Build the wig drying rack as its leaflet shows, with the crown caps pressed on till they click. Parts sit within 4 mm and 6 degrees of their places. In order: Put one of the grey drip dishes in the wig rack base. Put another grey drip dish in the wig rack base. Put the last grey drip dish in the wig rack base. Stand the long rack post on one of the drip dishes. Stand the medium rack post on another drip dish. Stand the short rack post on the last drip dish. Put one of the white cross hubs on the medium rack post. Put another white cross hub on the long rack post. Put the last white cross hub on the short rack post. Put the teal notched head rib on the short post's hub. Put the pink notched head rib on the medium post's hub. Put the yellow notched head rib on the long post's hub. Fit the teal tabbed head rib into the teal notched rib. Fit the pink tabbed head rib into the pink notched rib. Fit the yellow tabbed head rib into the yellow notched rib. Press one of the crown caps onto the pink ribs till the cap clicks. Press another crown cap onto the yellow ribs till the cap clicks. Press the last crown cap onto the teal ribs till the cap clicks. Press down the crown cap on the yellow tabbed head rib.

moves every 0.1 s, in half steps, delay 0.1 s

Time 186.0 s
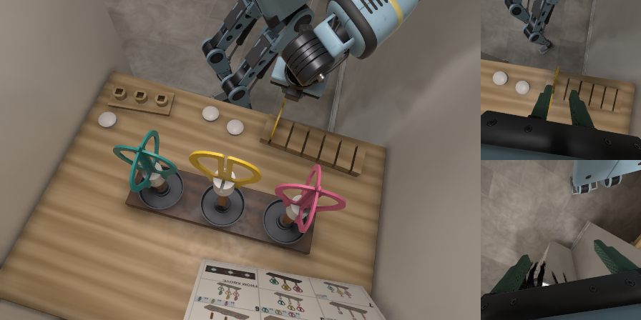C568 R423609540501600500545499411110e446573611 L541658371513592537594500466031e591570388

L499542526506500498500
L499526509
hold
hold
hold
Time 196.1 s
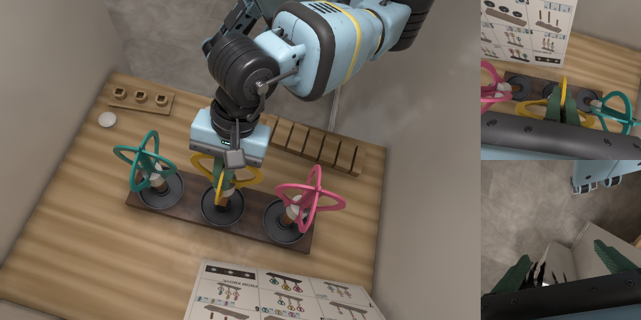C568 R422609540501600500545499411110e446573611 L499627294490591460403500524005e568587359

L503508501
L500510500
L499512498
L499500498
hold
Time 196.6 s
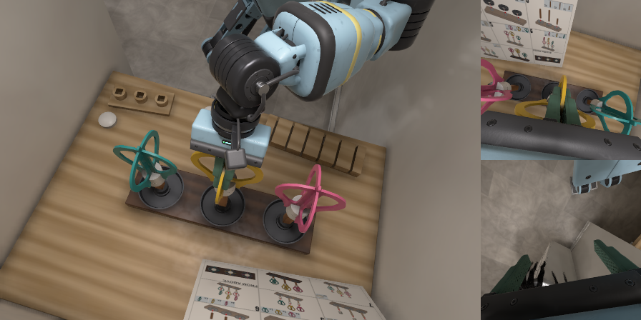C568 R422610540501600500545499411110e446573611 L499627295490591461403500524005e568587359

hold
hold
hold
hold
L500502500500500500521
hold
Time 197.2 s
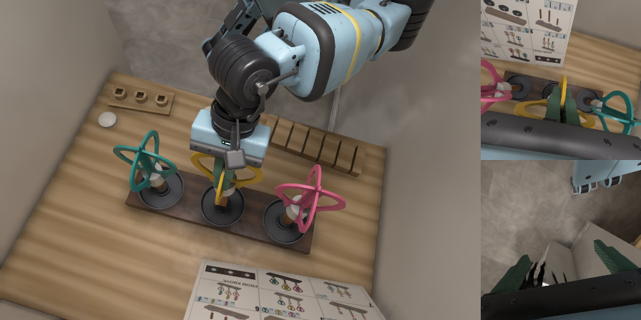C568 R422609540501600500545499411110e446573611 L499627294490591461403500524005e568587359

hold
hold
hold
hold
hold
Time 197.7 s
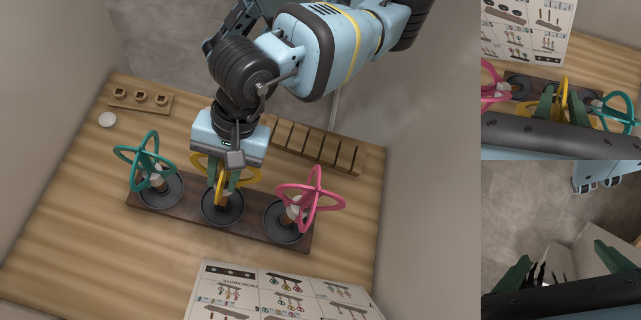C568 R422609540501600500545499411110e446573611 L499627294490591461403500524026e569587359

hold
hold
L499476498500500500540
L500452500500500500540
L501428502500500500540
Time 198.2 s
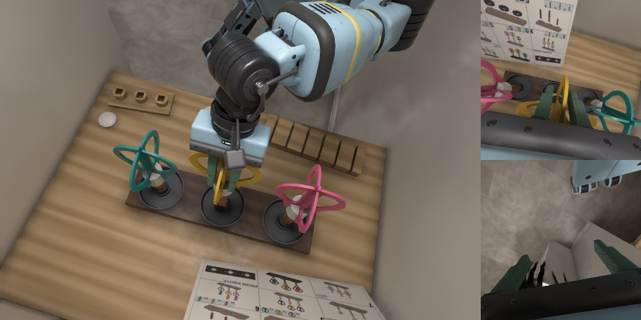C568 R423609540501600500545499411110e446573611 L499623294490591461403500524034e568586359

L499416509500500500533
L494430545506500498500
L491456581511500496500
L487484599514498497500
L487510604516498498500e516492513
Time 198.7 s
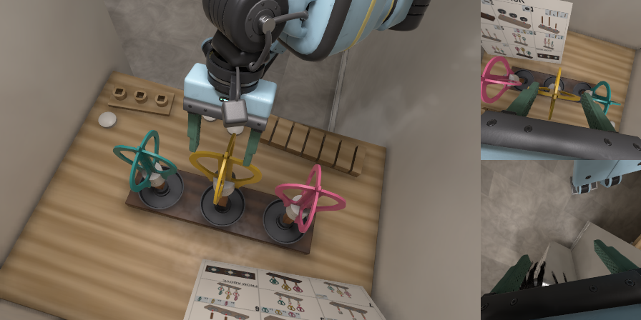C568 R422609540501600500545499411110e446573611 L498607309492594466403500524074e567578362

L489536599516498496500
L490558590514498497500
L491574581514498497500
L491582570512498497500
L491588566510498498500e512520497
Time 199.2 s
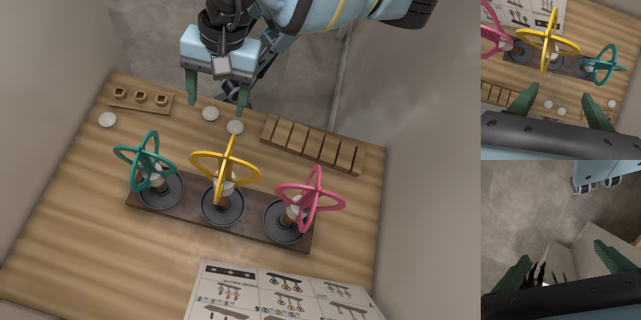C568 R423609540501600500545499411110e446573611 L495622332495597477402500522074e572582362

L492590561510500498500e508512499
L493590559510500498500
L493590559510498498500
L493590559508498499500
L493590559508500499500
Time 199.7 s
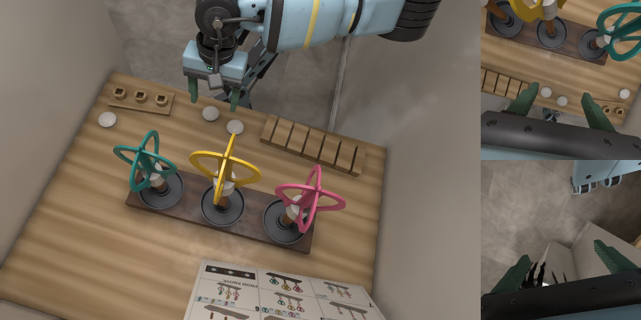C568 R422609540501600500545499411110e446573611 L493647349497599485402500521074e572586361

L493590559510500498500
L493590559510498498500
L494590556508498499500
L494590556508500499500
L492588557508500499500
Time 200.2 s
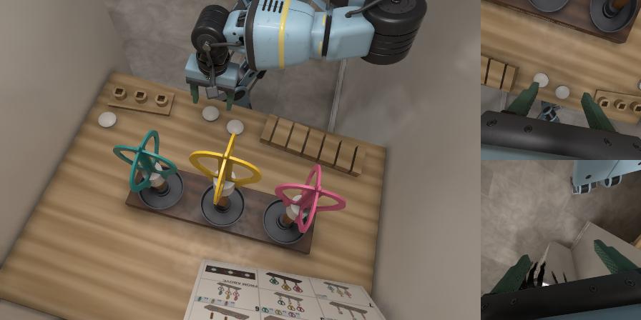C568 R422609540501600500545499411110e446573611 L492669363499600492402500520074e566597355

L492586557508498499500
L493584554508498499500
L495578547506500498500
L497564531504500499500
L497548514
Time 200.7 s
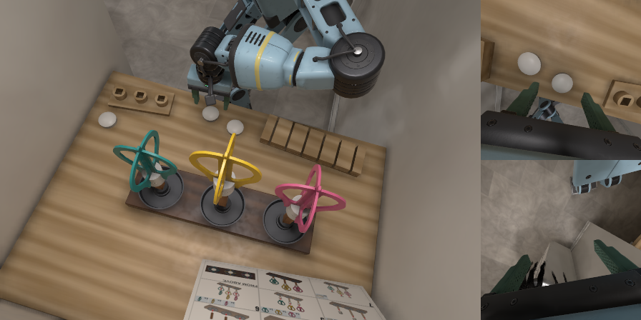C568 R422609540501600500545499411110e446573611 L490693377500600500402500519074e560618352

L498528505
hold
hold
hold
hold
L500522500
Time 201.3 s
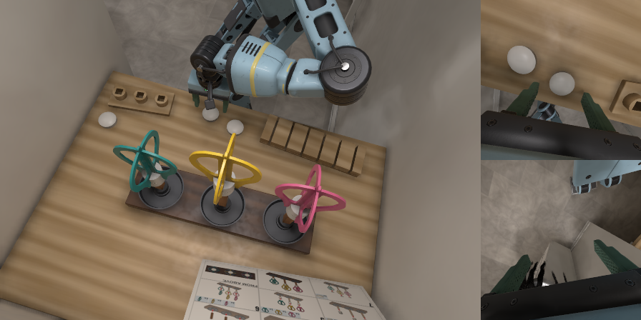C568 R422609540501600500545499411110e446573611 L490696378500600500402500519074e560621352

L499544503
L499552503
L500544500
L502526499
hold
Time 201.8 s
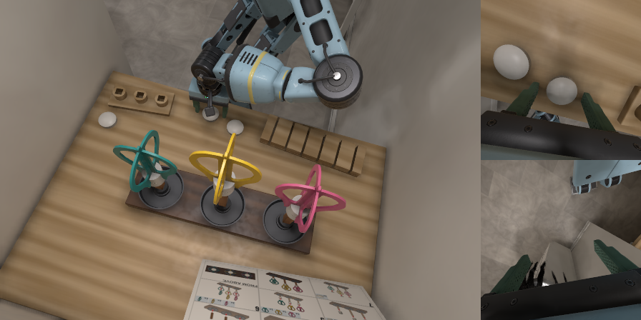C568 R422609540501600500545499411110e446573611 L490707378500600500402500519074e559628353

hold
hold
L500500500500500500460
L500500500500500500460
L500500500500500500460
L500500500500500500460
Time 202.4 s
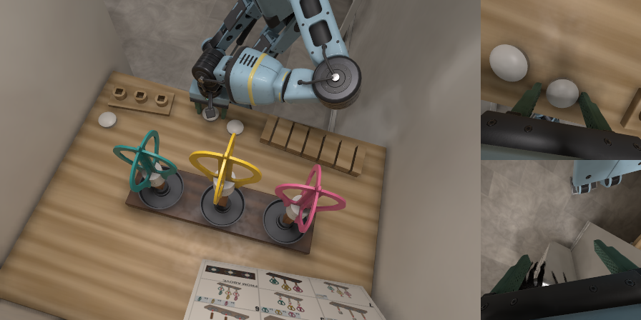C568 R422609540501600500545499411110e446573611 L490707378500600500402500519052e559628353

L500500500500500500490
L500500500500500500490
L500500500500500500490
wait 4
L499478498
L502452493
L509430479
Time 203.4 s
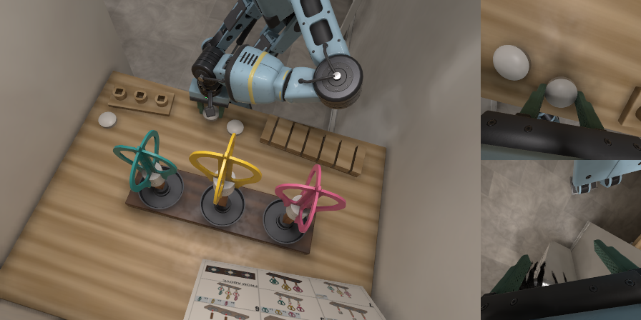C568 R422609540501600500545499411110e446573611 L490702378500600500402500519050e559624352

L516420464
L524414456
L527410455e534376521
L527408455
L528408457
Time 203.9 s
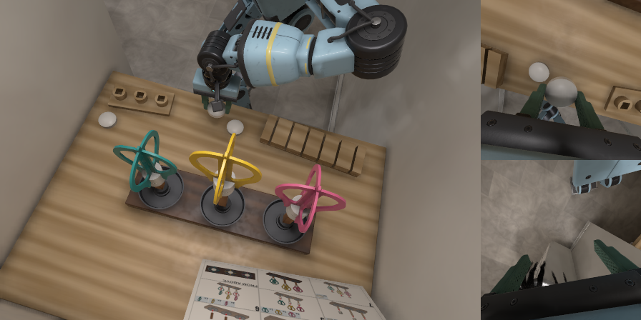C568 R422610540501600500545499411110e446573611 L496678366500600500402500519050e567594356

L530408456
L530410456
L530410456
L529410454
L532412449
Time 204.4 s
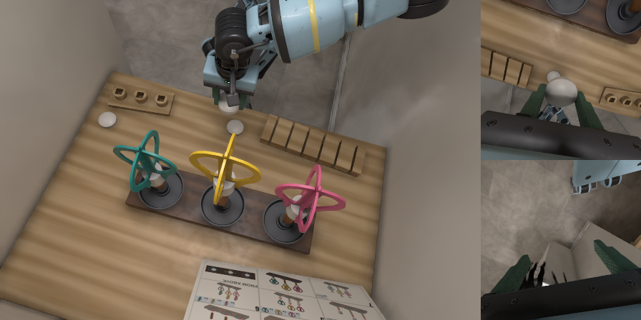C568 R422609540501600500545499411110e446573611 L504653354500600500402500519050e576575370

L536418445
L542428438
L548436430500500500500
L548444425
L551448422
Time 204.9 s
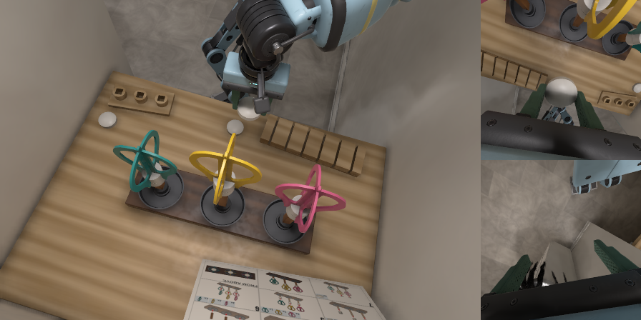C568 R423609540501600500545499411110e446573611 L517632334500600500402500519050e582572376

L551450422
L551450422
L550450420e486498486
L550452420e480498482
L551456417e475504475
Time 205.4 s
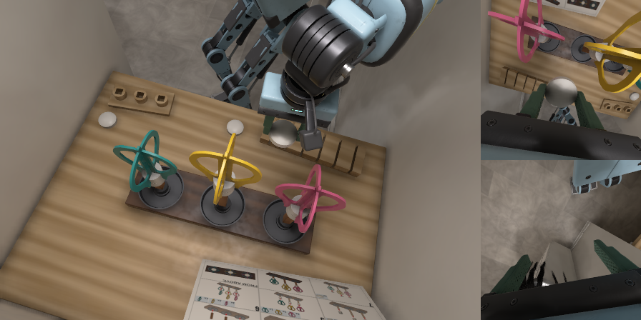C568 R422610540501600500545499411110e446573611 L531619313500600500402500519050e579572373

L553464417e469508469
L551482418e465512466
L547500423e465518464
L533518446e477520475
L517530472e493516488
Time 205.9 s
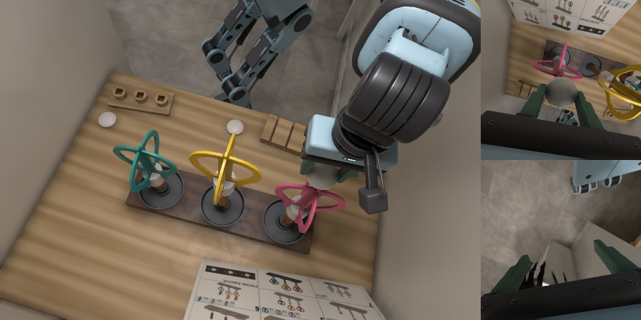C568 R422610540501600500545499411110e446573611 L542618294500600501402500519050e571576365

L506522489
hold
hold
hold
L498502501
L497504503
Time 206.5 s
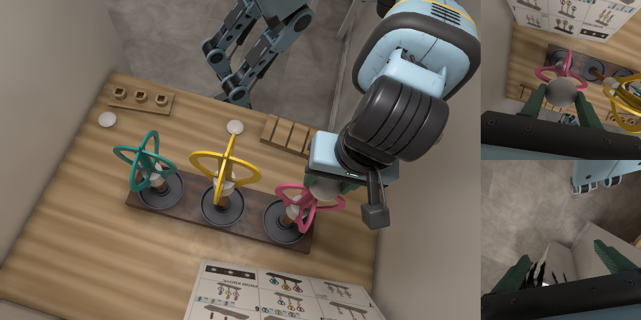C568 R422609540501600500545499411110e446573611 L542620294500600500402500519050e571577364

L495506504
L496506501
L500508500
L500510500
L500510500
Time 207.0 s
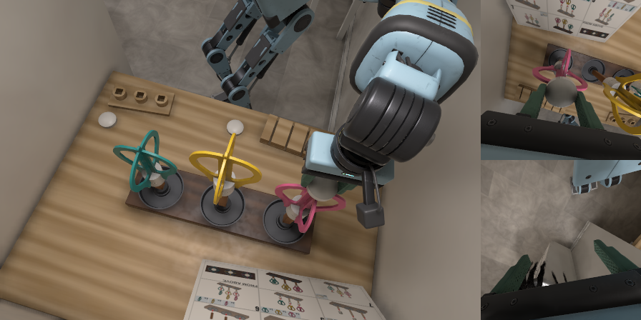C568 R423609540501600500545499411110e446573611 L542622294500600500402500519050e572578365

L500510500
L500508500
L500508500
L500510500
L500510500
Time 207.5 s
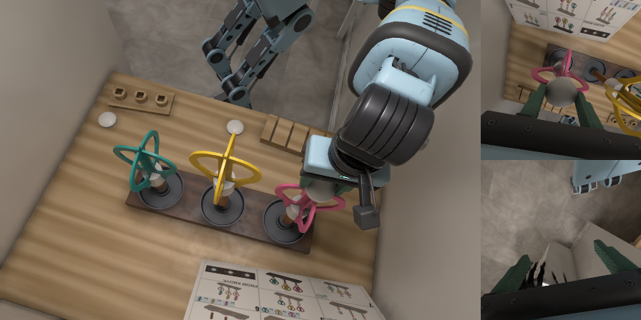C568 R422609540501600500545499411110e446573611 L542624294500600500402500519050e573579364

L500508500
L500506500
L500508500
L500512500
L499514498
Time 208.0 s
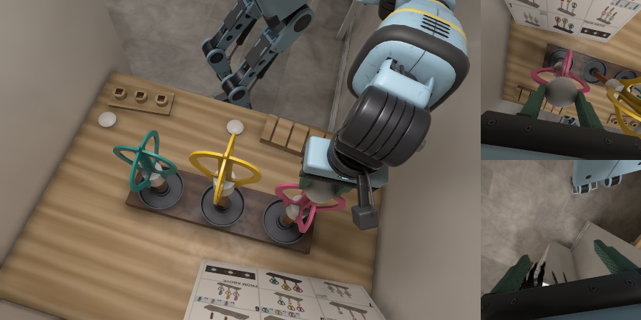C568 R422610540501600500545499411110e446573611 L542625294500600499402500519050e573579365

L499516498
L499518498
L499502498500500500500
hold
hold
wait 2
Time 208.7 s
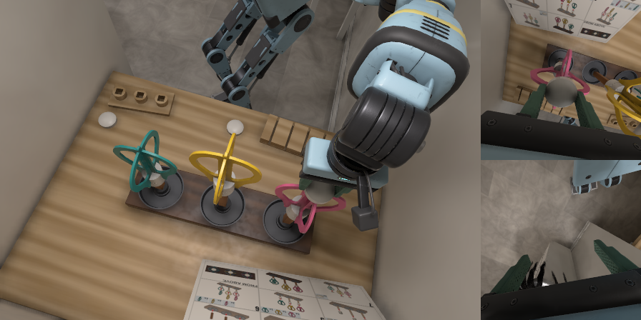C568 R423610540501600500545499411110e446573611 L542625294500600500402500519050e573579365

hold
L500502500500500500518
hold
hold
hold
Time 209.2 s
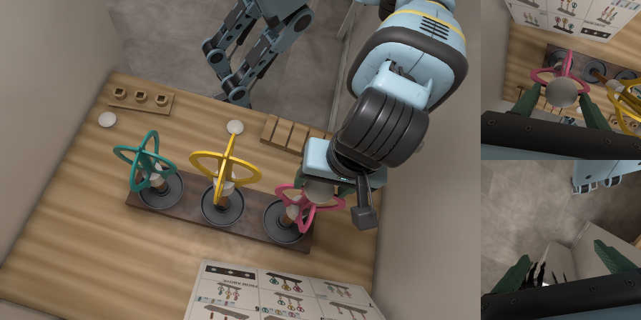C568 R423609540501600500545499411110e446573611 L542626294500600499402500519068e573579365

hold
hold
L500478500502500499506
L498456505
L485454532
L470468561
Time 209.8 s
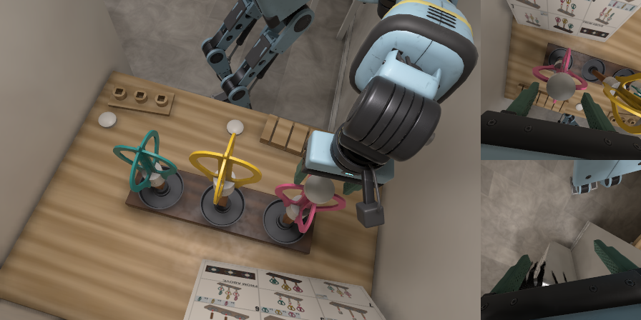C568 R422609540501600500545499411110e446573611 L541619297500600500402500519074e573577366

L464498579e540478542
L463532586e543486543
L463558581e538496537
L466572573e531502529
L469578568
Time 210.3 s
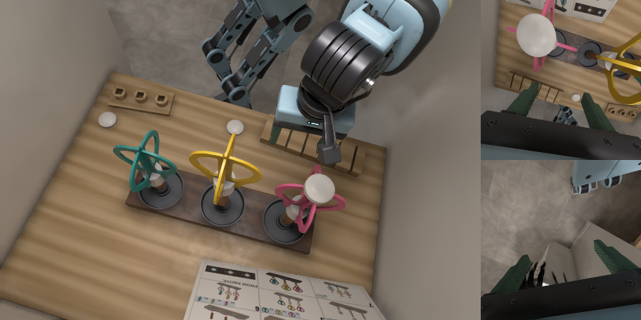C568 R422610540501600500545499411110e446573611 L531628318501600499402501519074e583574376

L470582566
L471582563
L471582563
L471582563
L471582563
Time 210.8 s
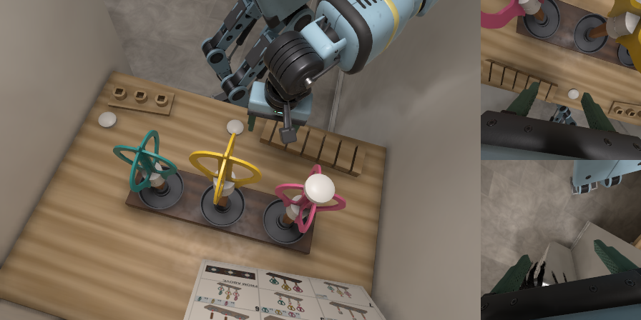C568 R423609540501600500545499411110e446573611 L523650336500600500402500519074e586576377

L470582561
L470582561
L472584560
L472582560
L473582562
